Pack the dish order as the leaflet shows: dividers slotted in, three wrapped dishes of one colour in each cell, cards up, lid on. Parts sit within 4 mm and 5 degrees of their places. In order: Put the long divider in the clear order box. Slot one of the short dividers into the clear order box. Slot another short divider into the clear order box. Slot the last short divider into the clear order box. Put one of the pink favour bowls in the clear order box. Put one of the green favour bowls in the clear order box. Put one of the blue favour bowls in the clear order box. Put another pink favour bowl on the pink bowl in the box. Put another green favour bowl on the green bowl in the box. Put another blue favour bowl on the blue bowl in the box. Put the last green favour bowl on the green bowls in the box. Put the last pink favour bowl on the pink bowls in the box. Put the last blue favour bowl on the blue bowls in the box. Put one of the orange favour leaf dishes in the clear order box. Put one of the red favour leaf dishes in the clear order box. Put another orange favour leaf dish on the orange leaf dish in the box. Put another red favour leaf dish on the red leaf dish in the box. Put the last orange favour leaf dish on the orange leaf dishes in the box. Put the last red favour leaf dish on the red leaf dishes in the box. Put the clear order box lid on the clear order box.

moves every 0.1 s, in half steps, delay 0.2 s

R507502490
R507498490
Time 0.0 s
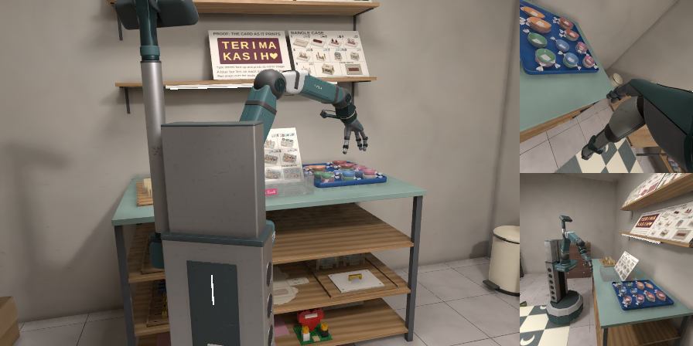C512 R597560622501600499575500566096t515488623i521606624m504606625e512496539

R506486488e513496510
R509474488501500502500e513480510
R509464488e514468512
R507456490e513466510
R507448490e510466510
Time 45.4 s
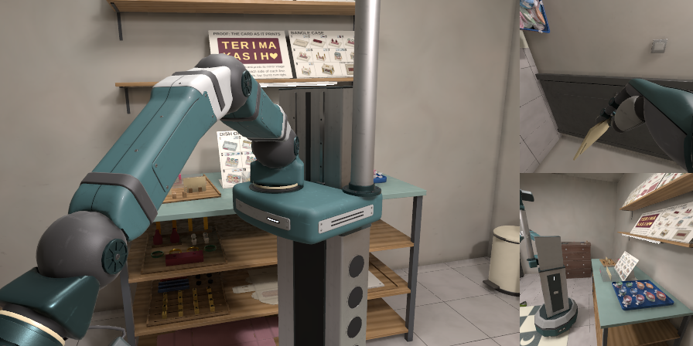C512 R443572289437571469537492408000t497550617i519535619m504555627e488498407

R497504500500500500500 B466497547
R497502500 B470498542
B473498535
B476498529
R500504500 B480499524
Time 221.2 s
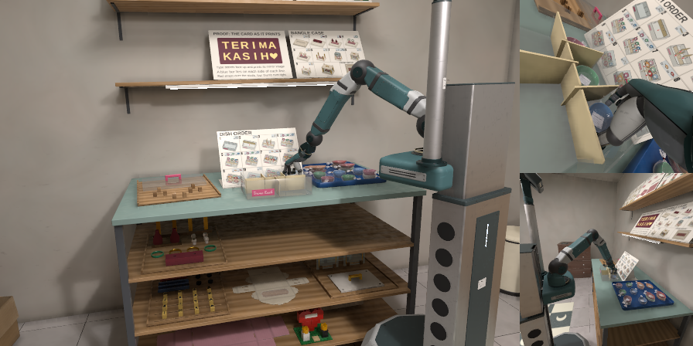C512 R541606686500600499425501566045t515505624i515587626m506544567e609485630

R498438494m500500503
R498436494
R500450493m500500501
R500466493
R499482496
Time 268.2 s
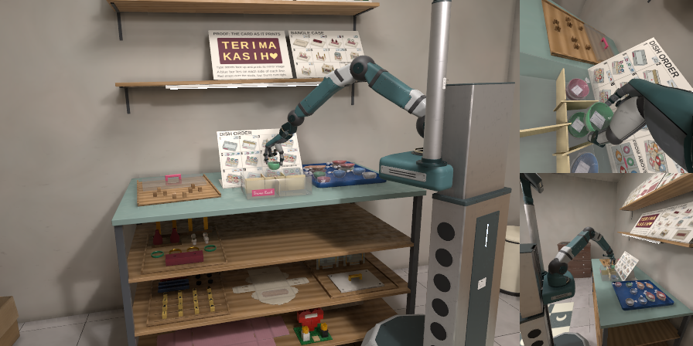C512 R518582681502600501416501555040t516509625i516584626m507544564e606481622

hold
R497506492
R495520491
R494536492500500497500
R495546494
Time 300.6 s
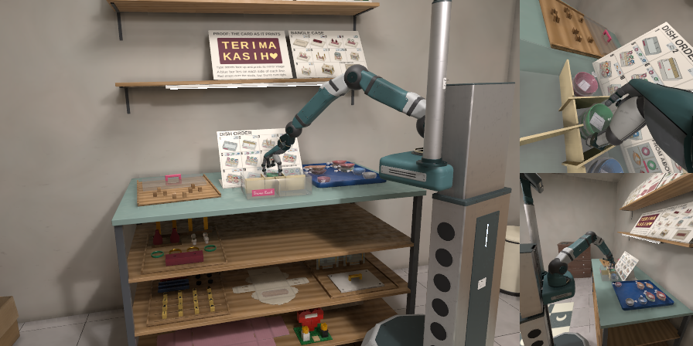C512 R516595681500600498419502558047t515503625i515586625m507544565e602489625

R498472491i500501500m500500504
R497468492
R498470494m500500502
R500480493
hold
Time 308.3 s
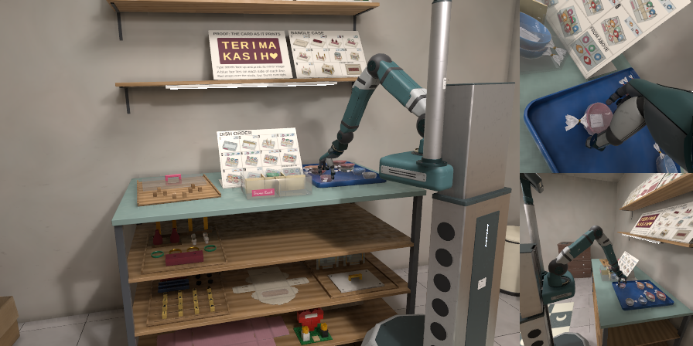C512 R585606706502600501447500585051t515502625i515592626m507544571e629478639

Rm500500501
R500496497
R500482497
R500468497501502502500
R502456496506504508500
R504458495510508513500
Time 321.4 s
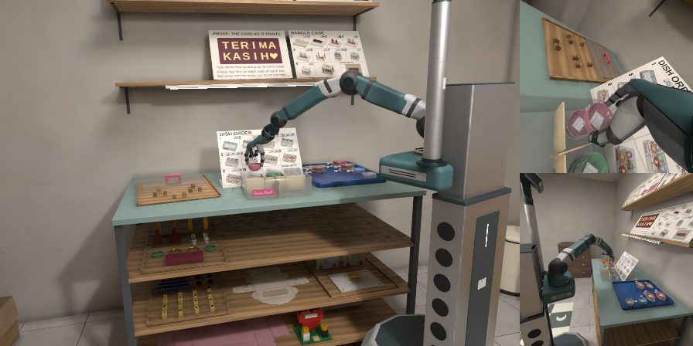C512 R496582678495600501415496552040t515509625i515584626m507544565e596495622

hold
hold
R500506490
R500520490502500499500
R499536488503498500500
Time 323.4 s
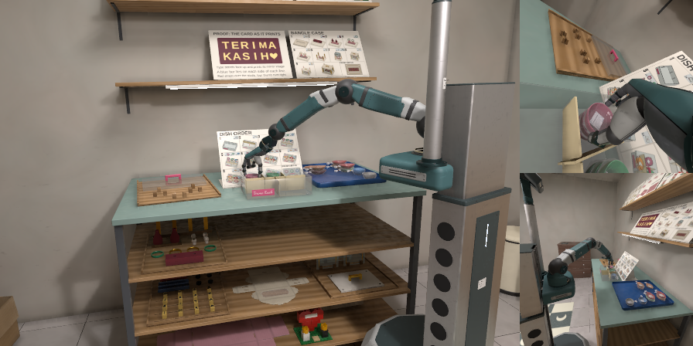C512 R493595676494600502414494550042t515508625i515586626m507544565e592503623

R500494493i500502500m500499505
R500482493t500499500m500500506
R501470492m500500506
R500462490m500500504
R498466491m500500503
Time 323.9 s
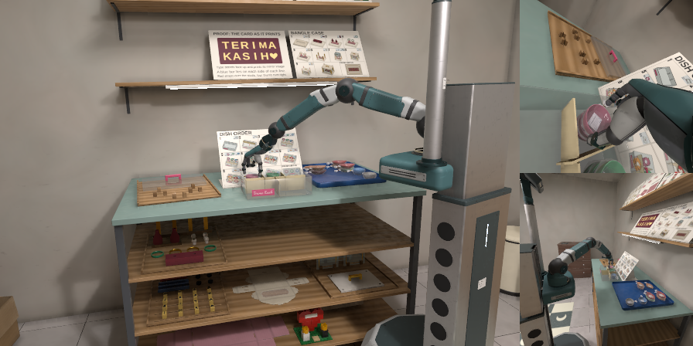C512 R493593676495600502414494550046t515505625i515589626m507544570e593502623

R498482491
hold
hold
R501500492t500497500i500503500
R514500499500502500500
R533500507500506500500
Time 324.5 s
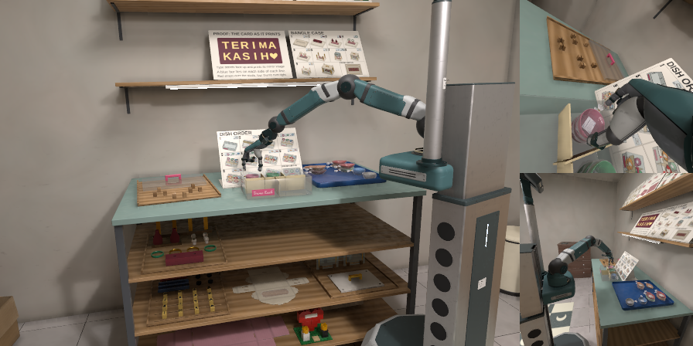C512 R493587676495600502414494550047t515505625i515589626m507544574e594498622

R559502518497512500500
R578500526498516501500
R590500532497518502500
R595500535496520501500
R599502540496522501500
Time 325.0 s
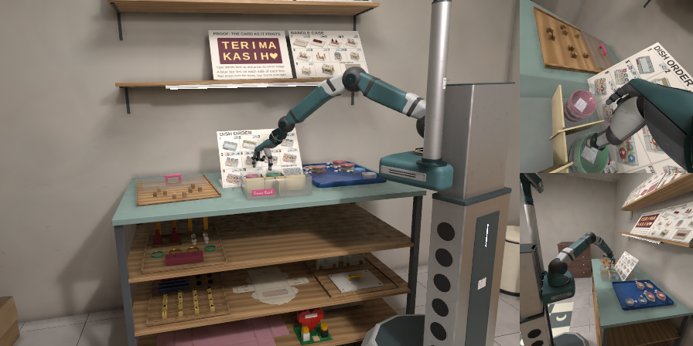C512 R507587682493600501419494558050t515502625i515591626m507544574e599491624

R600502542497522502500
R602502540497522502500
R602502540496524501500
R602504540496524501500
R603504542497524502500
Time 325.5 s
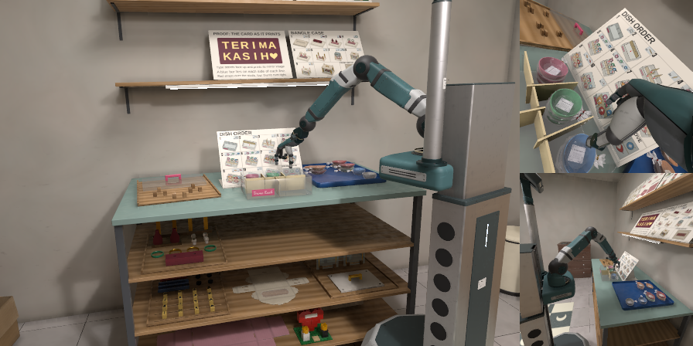C512 R534588694491600498432495574051t515502625i515592626m507544574e611481628

R604504544497524502500
R604504544497524502500
R604504544497526502500
R604504544497526502500
R605506545497526502500
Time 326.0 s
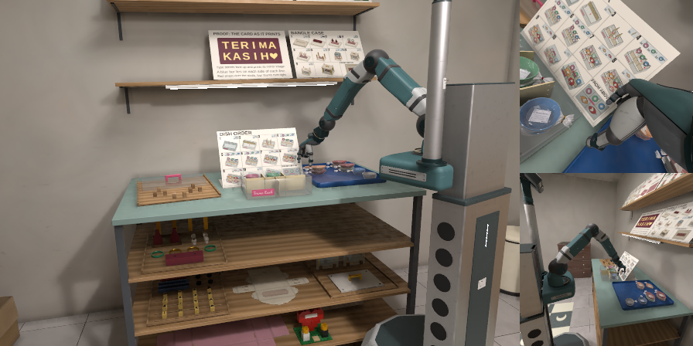C512 R560588706488599497451496587051t515502625i515592626m507544574e623475632

R607508544497526502500
R607506544498526504500
R607506544498526504500
R610506544498526504500
R611508543498526504500
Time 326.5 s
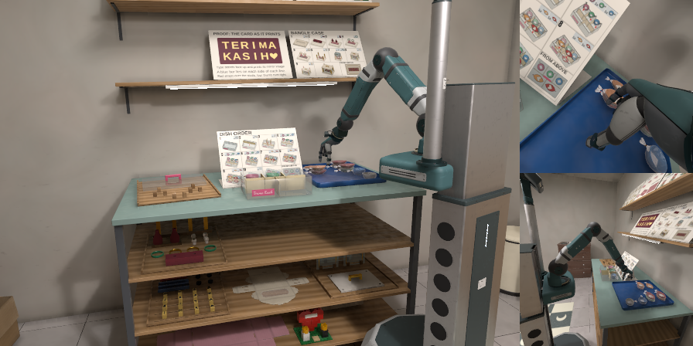C512 R587590718484599498474498597051t515502625i515592626m507544574e633473636

R611508543498526504500
R610508544498526504500
R610508544498526504500
R610510541500524503500
R606508540501524504500
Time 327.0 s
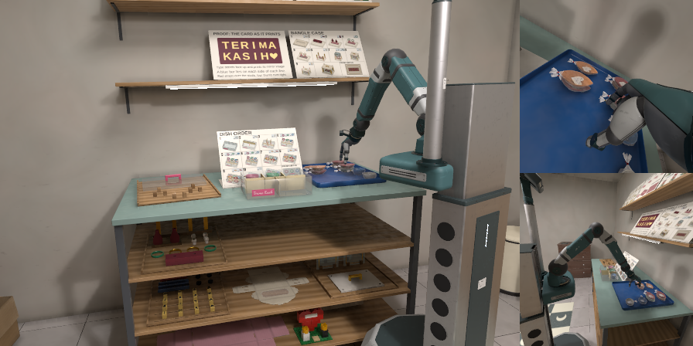C512 R614592730480598501499499600051t515502625i515592626m507544574e644474642

R601508536501522504500
R582506528500516503500
R560506519500512503500
R537502509
hold
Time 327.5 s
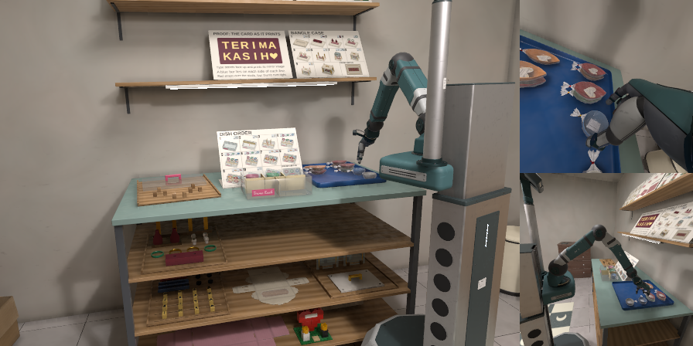C512 R636593740477597504519500598051t515502625i515592626m507544574e653477647

R512500499
hold
R509502498
R507514500
R503530500
R498544501
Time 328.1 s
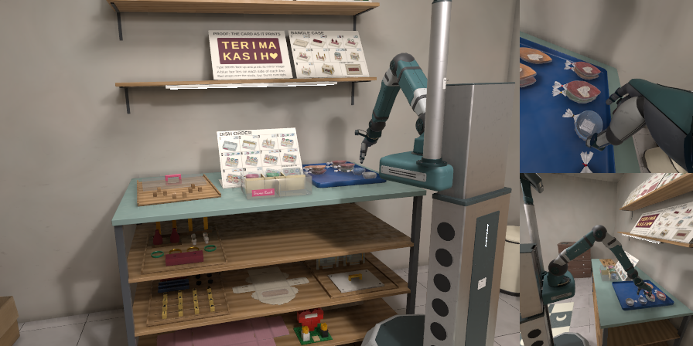C512 R638594741477597505520500598051t515502625i515592626m507544574e655478648

R497550502501498502500
R498542501
R500532500500498500500
R503518498
R506506498
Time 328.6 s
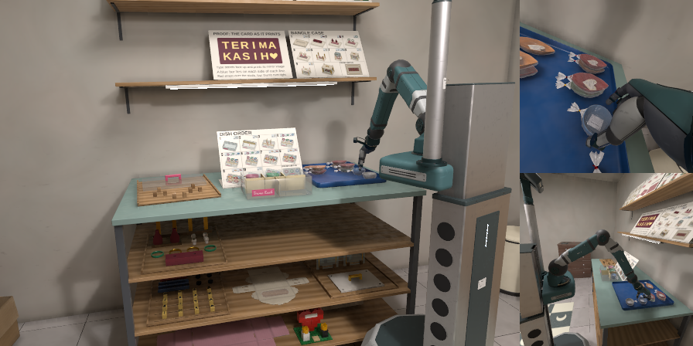C512 R636604742477597505520500598051t515502625i515592626m507544574e654484653

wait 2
Rt500503500i500496500
hold
Rt500503500
Rt500503500i500496500
Rt500503500
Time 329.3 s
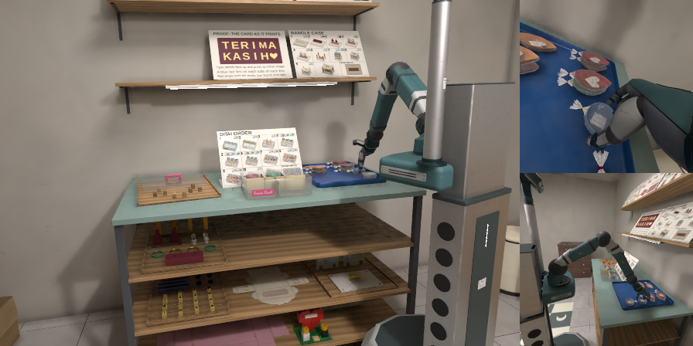C512 R636606742477597504519500598048t515504625i515589626m507544574e653486654

Rt500503500i500496500
Rt500503500i500496500
Rt500503500i500496500
Rt500501500i500498500
Rt501505500i501495500m500500497
hold
Rt501506500i501494500m500500497
Rt500506500i500494500m500500497
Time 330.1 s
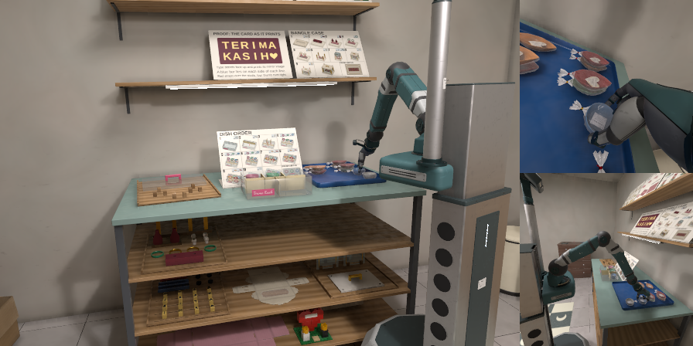C512 R636606742477597504519500598041t515508625i515583626m507544573e653486654

Rm500500497
Rm500500497
Rm500500497
hold
Rm500500497
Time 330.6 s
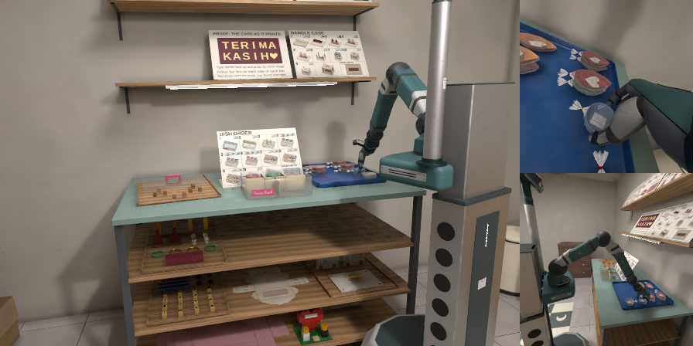C512 R636606742477597504519500598040t515508625i515583626m507544568e653486654

hold
hold
R506494498
R506478498
R506458498
R506436498
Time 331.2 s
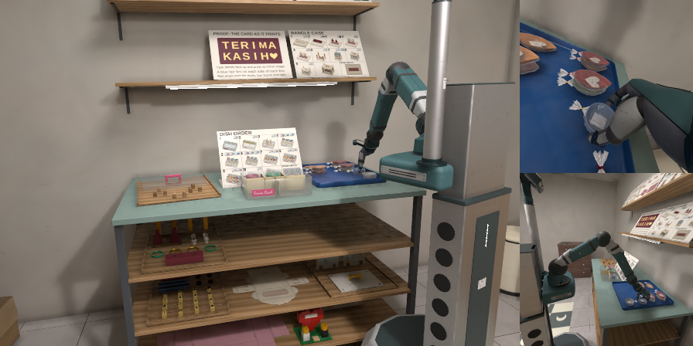C512 R636606742477597504519500598040t515508625i515583626m507544564e653486654

R495434491500496500500
R467456477500492500500
R442482464500488500500
R427504455500484500500
R422514451500482500500
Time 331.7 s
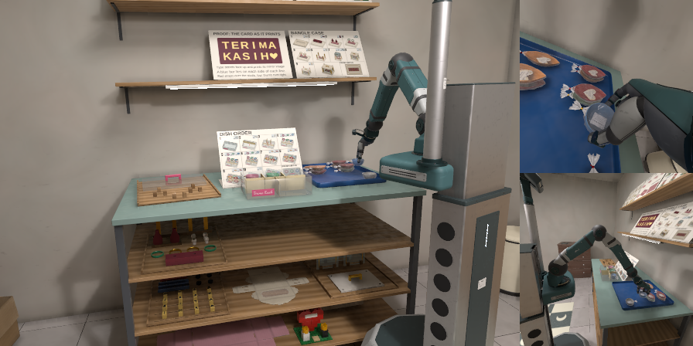C512 R632592740477597504516500599040t515508625i515583626m507544564e653477646

R421514453498484501500
R430518458500486503500
R455534471501490502500
R478548484500494500500
R492550493
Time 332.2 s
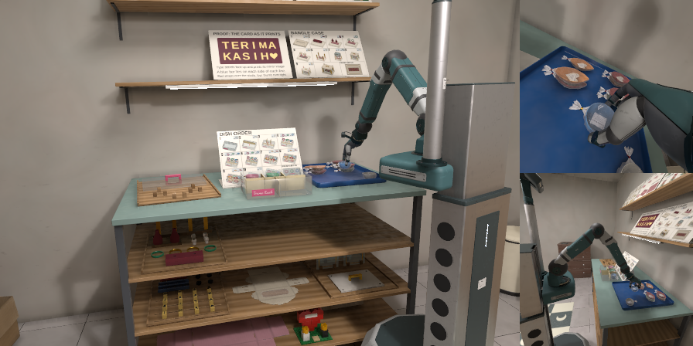C512 R614594729477597501503500600040t515508625i515583626m507544564e644475643

R499540498
R502524499
R503514498
R506506498
hold
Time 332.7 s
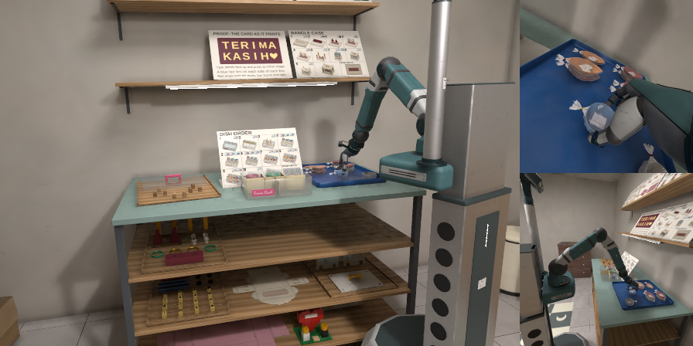C512 R609605726477597500500500600040t515508625i515583626m507544564e641481648

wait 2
Rt500504500i500496500
Rt500501500i500499500
Rt500498500i500502500
Rt500496500i500504500
Rt500494500i500507500m500500502
Rt500496500i500506500m500499505
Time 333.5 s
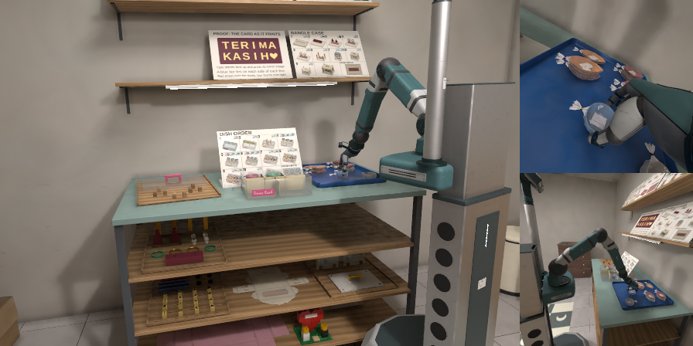C512 R609606726477597500500500600042t515507625i515584626m507544564e641482648

Rm500500506
Rm500500506
Rm500500505
hold
hold
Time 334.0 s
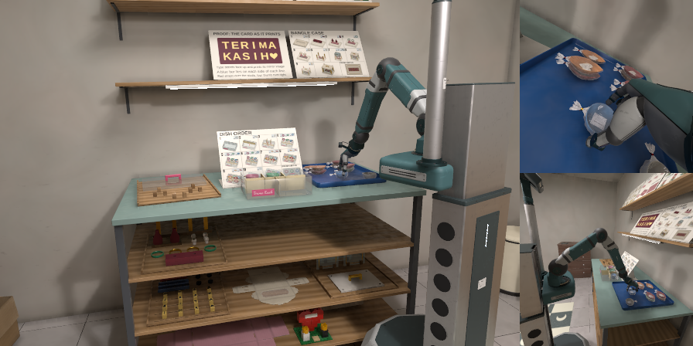C512 R609606726477597500500500600050t515502625i515591626m507543571e641482648

hold
R504496499
R504484499
R502472499503498500500
R497458500506496501500m499500501
R490456500512492499500
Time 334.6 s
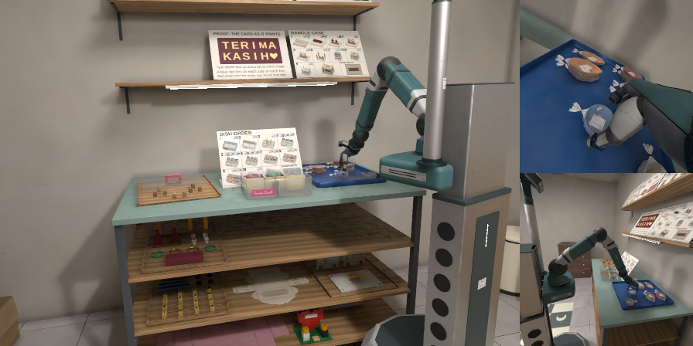C512 R609604726477597500500500600050t515502625i515591626m507543574e641481647

R483468501519486495500
R477484503525482496500
R472492504528482496500
R473496501528482494500
R473494501528482494500
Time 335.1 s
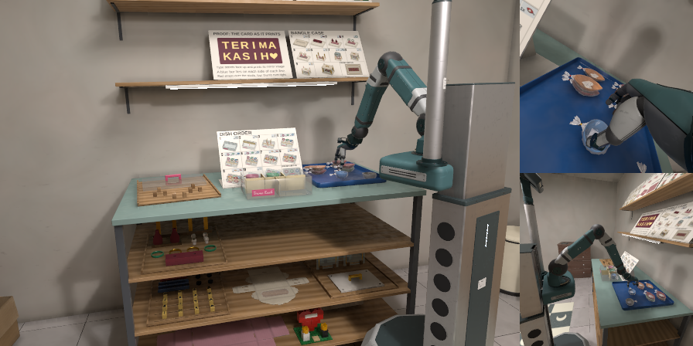C512 R605596727478597511490487599050t515502625i515591626m506543574e641476643

R473494501529484495500
R476496501526486495500
R478498501522488496500
R484498499518492497500
R492498499512494499500
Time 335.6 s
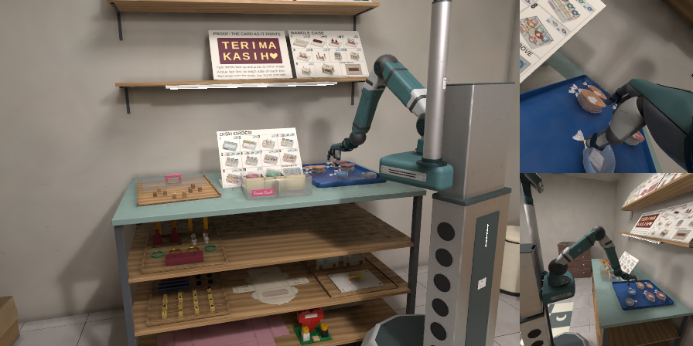C512 R596594729480592534472462588050t515502625i515591626m506543574e637479644

hold
hold
hold
R503508498
R503524498
R503538498
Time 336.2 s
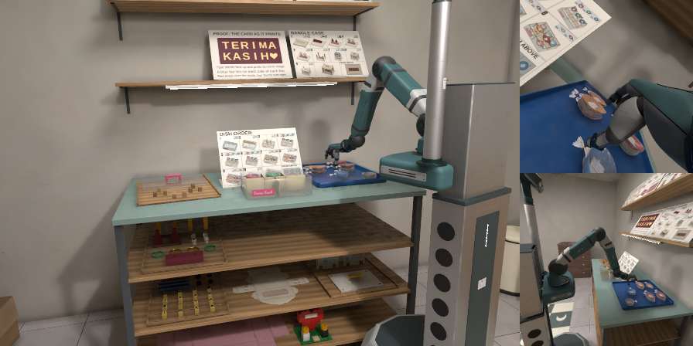C512 R594593729480590539469456584050t515502625i515591626m506543574e635480645

R502546499
R500542507
R497526525
R497508542502500499500
R504500548503502498500
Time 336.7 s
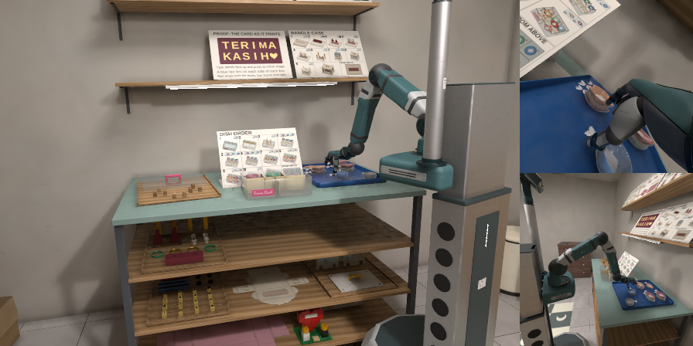C512 R594603730480590539469456584050t515502625i515591626m506543574e633487649

R514500547502502496500
R524500545501502494500
R530500540502504493500
R537500532504504495500
R545500526505504494500
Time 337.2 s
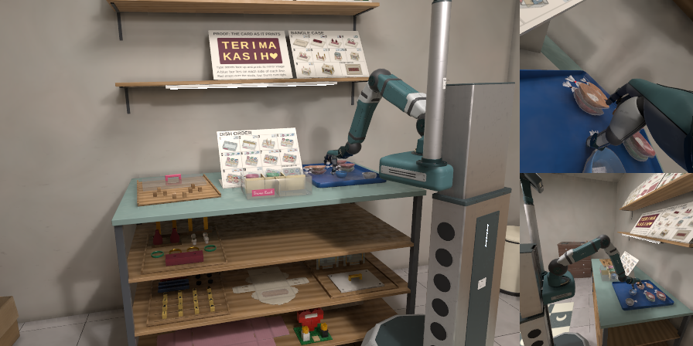C512 R596604743484590541469456584050t515502625i515591626m506543574e634492653

R550500519504504492500
R553500510502504493500
R554500499502504493500
R552500493502502493500
R544500489502502493500
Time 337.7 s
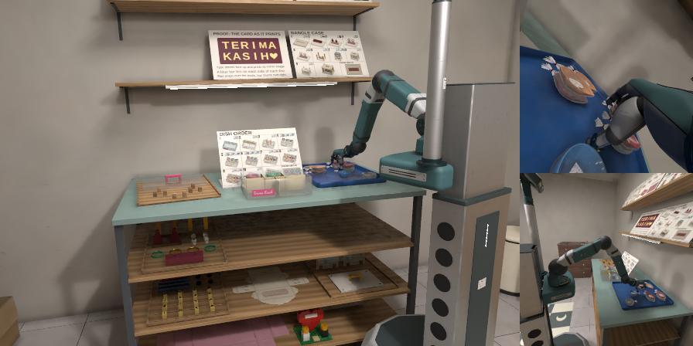C512 R607604749491590543469456584050t515502625i515591626m506543574e639493655

R533500487502502496500
R520500493
hold
hold
R506500498
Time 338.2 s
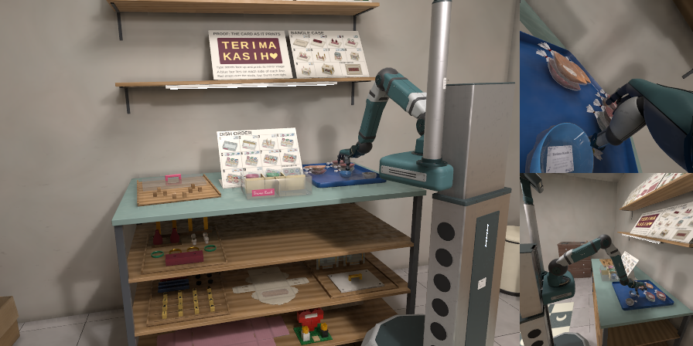C512 R615603747495589545469456584050t515502625i515591626m506543574e642491655

R515500491
R529500482500504500500
R536502475
R534502472500504500500
R523498480
R512494493
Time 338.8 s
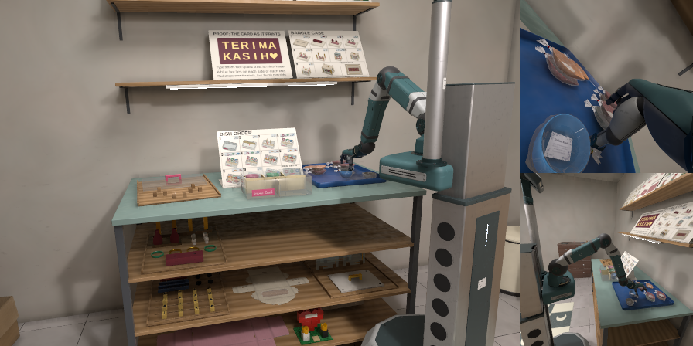C512 R618603744496589545470456585050t515502625i515591626m506543574e644490655

R503478498497500500500
R499458496494498499500
R494456482485498497500
R488470469472496496500
R485484461465496494500
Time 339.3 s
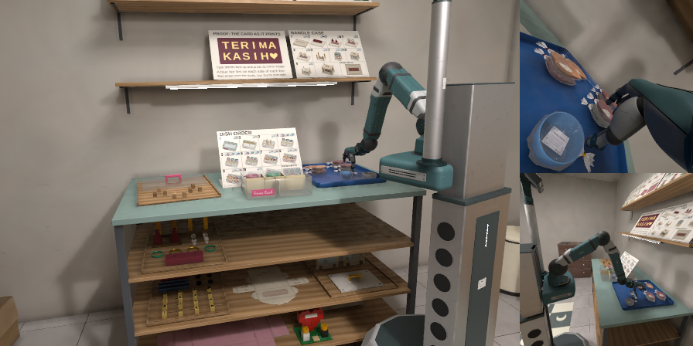C512 R621599741497590543471458586050t515502625i515591626m506543574e645485651

R485492458465496494500
R487494460465496494500
R486494463468496494500
R490496470475496494500
R494496479482498496500
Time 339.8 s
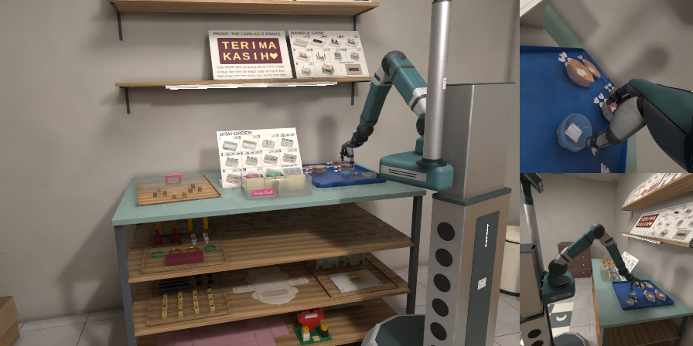C512 R617595731501598519467482593050t515502625i515591626m506543574e645475643

R499498488489500499500
R502500496
hold
hold
hold
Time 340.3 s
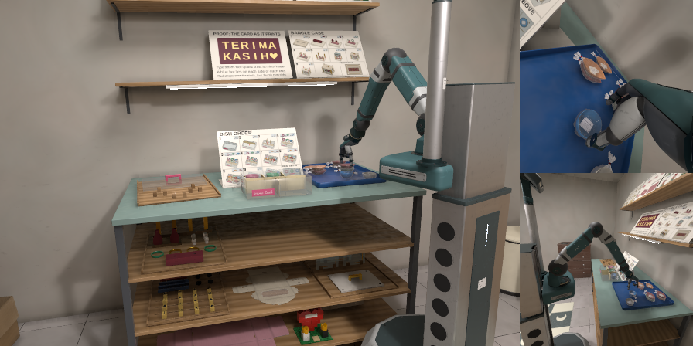C512 R614594725504600501465500594050t515502625i515591626m506543574e644473641

R508500501506500501500
R514500505512500503500
R522500509522502506500
R529502511528504506500
R533502513532504508500
R533502513535504509500
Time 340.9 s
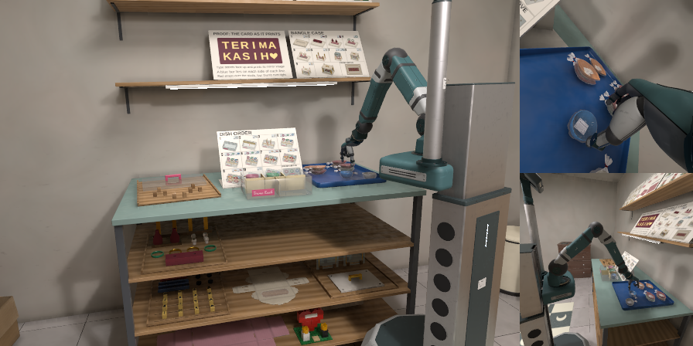C512 R617593727502599513466488593050t515502625i515591626m506543574e645473641

R534508514535504506500
R531518514532504506500
R523534510524502505500
R515548506514502502500
R510544513
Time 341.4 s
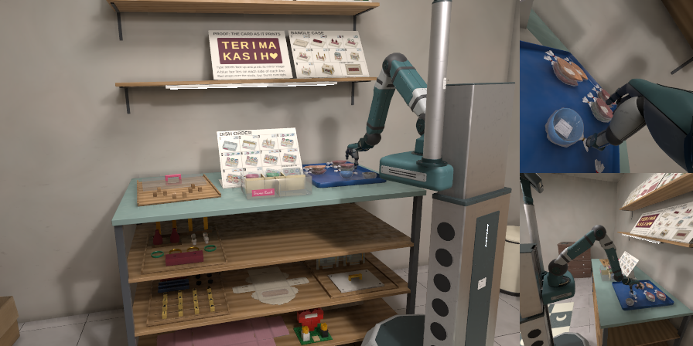C512 R623595732497591541472460587050t515502625i515591626m506543574e646477646

R508528524
R507512520
R505500509
R503478498
R501458492494498499500
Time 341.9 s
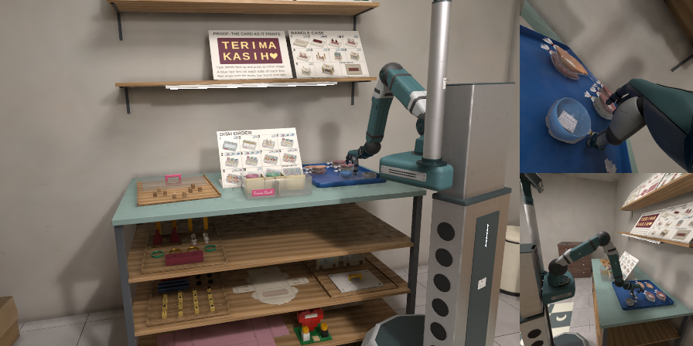C512 R624603736497589545472456586050t515502625i515591626m506543574e646486653

R495458484483498498500
R486470478474496495500
R479482476467494493500
R477490477464494492500
R477492477465496494500
